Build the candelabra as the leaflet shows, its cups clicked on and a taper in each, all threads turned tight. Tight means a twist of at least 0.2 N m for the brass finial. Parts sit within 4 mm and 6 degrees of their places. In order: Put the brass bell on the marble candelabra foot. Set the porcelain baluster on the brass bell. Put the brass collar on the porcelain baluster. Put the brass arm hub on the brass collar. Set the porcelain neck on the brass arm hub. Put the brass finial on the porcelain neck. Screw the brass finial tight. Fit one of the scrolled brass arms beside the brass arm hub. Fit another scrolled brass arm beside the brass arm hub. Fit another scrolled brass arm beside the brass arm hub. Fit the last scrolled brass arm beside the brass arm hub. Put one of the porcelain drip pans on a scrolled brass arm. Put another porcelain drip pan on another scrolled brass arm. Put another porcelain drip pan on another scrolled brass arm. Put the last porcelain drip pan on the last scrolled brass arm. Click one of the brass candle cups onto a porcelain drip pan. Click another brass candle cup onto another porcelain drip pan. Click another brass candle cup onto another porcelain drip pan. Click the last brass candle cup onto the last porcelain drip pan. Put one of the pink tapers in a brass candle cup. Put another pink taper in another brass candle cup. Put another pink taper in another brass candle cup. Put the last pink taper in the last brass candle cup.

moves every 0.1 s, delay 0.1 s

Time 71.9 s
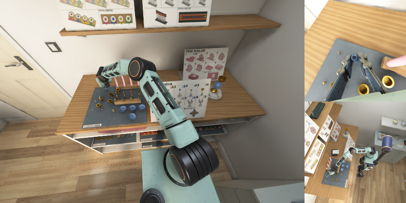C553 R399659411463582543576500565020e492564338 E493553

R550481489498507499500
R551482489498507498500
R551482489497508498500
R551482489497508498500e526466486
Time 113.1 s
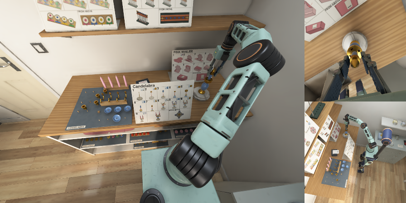C553 R612619403500600500600500490037e583545320 E493553

R500500500499447500500
R500500501500447500500e508505497
R500500500500446500500
R500500499500448500500
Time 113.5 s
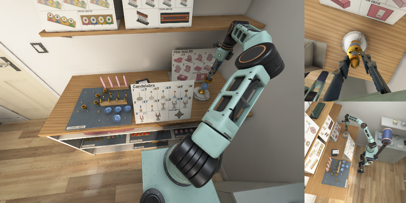C553 R612620403500600500575500566037e585548319 E493553

R500500500500447500500
R500500500500447500500
R500500500500446500500
R500500500500447500500e507508499
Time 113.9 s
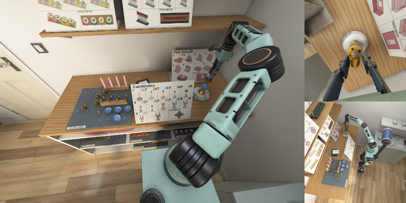C553 R612620403500600500504500600037e587549318 E493553

R500501500499447500500
R500501500500448500500
R500500500500448500500
R500499500500458500500
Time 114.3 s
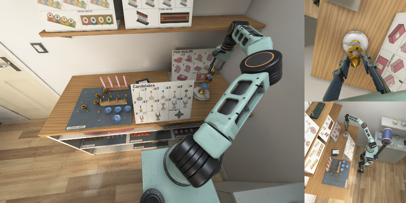C553 R612620403500600500431500572037e590552318 E493553

R500500500500481500500
R500500500500496500500
hold
R500500500500500500463
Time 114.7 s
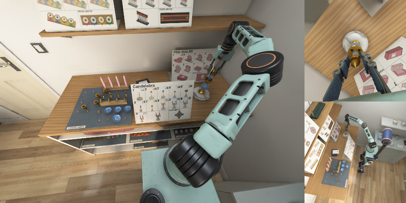C553 R612619403500600500409500541037e590552318 E493553

hold
hold
hold
hold
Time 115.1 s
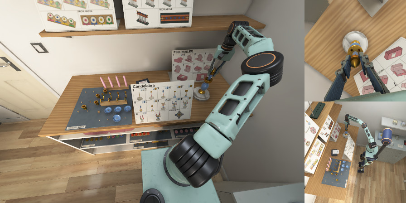C553 R612620403500600500409500541026e590552318 E493553

hold
R501500500500513500500
R501500500500534500500
R501500500500548500500
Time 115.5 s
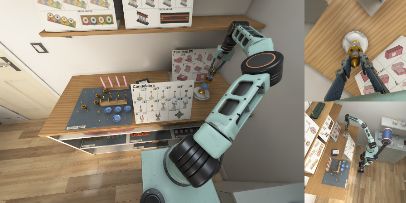C553 R612620403500600500412500548025e590552318 E493553

R501500500500552500500e498497500
R500500500500553500500
R500500500500553500500
R500500500500554500500
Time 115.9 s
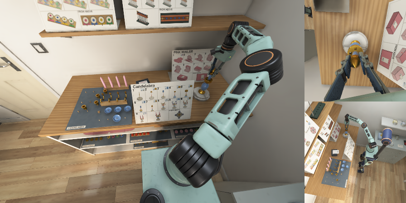C553 R612620403500600500469500595025e589551318 E493553

R501499500500553500500
R501499500500554500500e496497501
R500499500500553499500
R500499501500553499500
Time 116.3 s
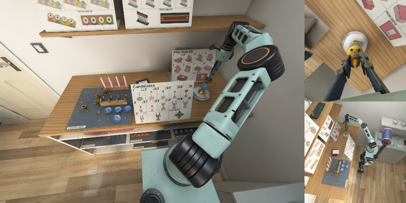C553 R612620402499600500549500587025e587549319 E493553

R500499501500554500500
R500499501500554500500
R500499501500554500500e496497501
R500499501500553500500
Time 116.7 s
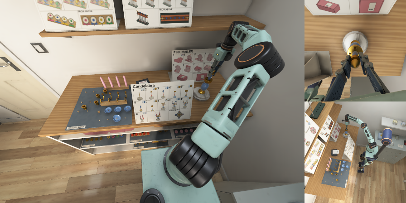C553 R612620403500600500597500524025e584546320 E493553

R500499501500554500500
R500499501500554499500
R500499501500553499500
R500499501500553499500
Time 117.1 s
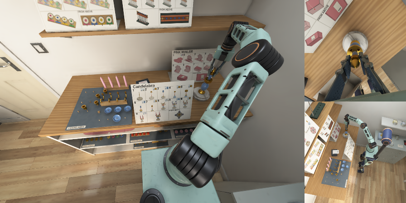C553 R612620403499600500584500446025e581545321 E493553

R500499501500553499500e495498502
R500499501500553499500
R500499501500553500500
R500499501500553500500
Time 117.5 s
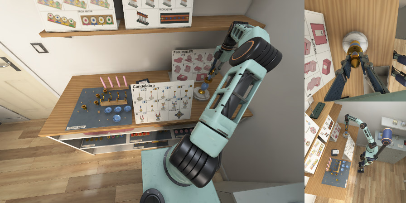C553 R612620403500600500518500402025e579544322 E493553

R500499501500553499500
R500499501500554499500
R500499501500553500500
R500499501500553500500
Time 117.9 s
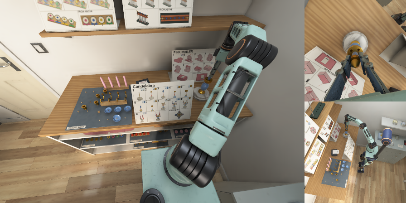C553 R612620402500600499441499419025e575543324 E493553

R500499501500553499500e495499502
R500499501500553499500
R500499501501553499500
R500499501501542499500
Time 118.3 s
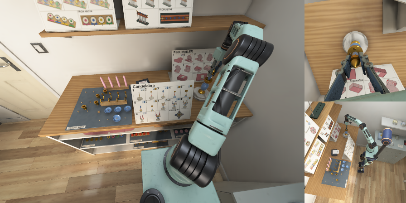C553 R612620403500600499401499486025e573542325 E493553

R500499501500519500500
hold
hold
R500500500500500500500
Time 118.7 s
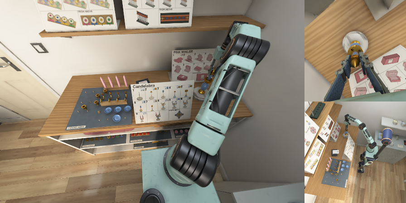C553 R612620402499600500403500525025e572542326 E493553

hold
hold
hold
R500500500500500500512
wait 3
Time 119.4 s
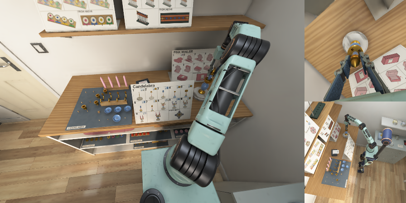C553 R613620403500600500403500526034e572542326 E493553

R500500500500498500500
R500500500500481500500
R499500500500460500500
R499500500500448500500
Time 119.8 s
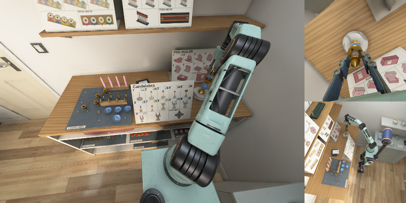C553 R612620403500600500401500514037e572542326 E493553

R500499501500447500500
R500500500500446500500
R500500500500447500500
R500500500500447500500e509502495
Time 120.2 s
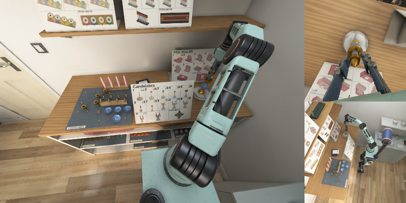C553 R612620403500600500421500439037e574542324 E493553

R500500500500447500500
R501500500500446500500
R500500500500447500500
R500500500499447500500
